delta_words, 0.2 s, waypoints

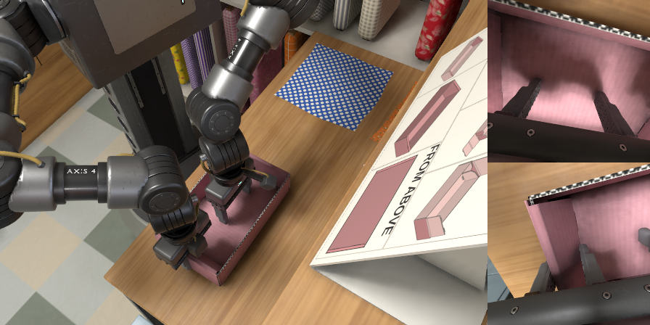R -172 860 358, 0 100 0, 56 0 83, 32. L -86 873 483, 1 100 -1, -56 0 -83, 79. Base. Camera 887, -6 83 56, 100 8 0

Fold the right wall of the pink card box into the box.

R right 2 down 2 near 2 tipaway 0 close 4 L down 12 tipaway 0 open 3 B500500500
